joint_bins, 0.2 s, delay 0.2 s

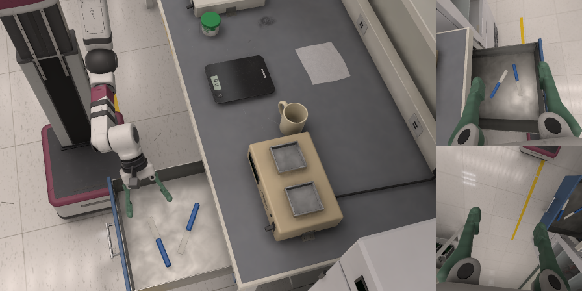R joints 53 6 63 11 -113 13, 562 -212 431, 0 0 -100, 0 100 0, 100. L joints 26 -2 63 -15 -50 -157, 593 232 291, 63 11 -77, 16 -99 0, 100. Torso joints 945. Camera 1093 244 1530, -45 16 -88, 26 96 4

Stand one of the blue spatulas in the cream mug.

129 128 128 128 127 128 255 128 128 130 129 125 127 255 119
